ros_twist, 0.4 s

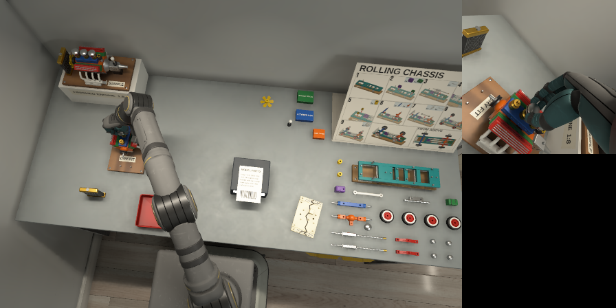R 514 358 130, 1 0 -100, -1 100 0, 15, tips 12 24 104, 18 51 105, 4 52 105. Base. Camera 145 -33 1153, 31 3 -95, 11 -99 0

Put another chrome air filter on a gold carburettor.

twist: {linear: {x: 0.004, y: 0.001, z: -0.007}, angular: {x: 0.00, y: -0.06, z: 0.00}}
gripper: {position: 0.000}
thumb: {thumb_x: 0.000, thumb_y: 0.000, thumb_z: 0.000}
index: {index_x: 0.000, index_y: 0.000, index_z: 0.000}
middle: {middle_x: 0.000, middle_y: 0.000, middle_z: 0.000}
cmd_vel: {linear: {x: 0.000, y: 0.000}, angular: {z: 0.000}}
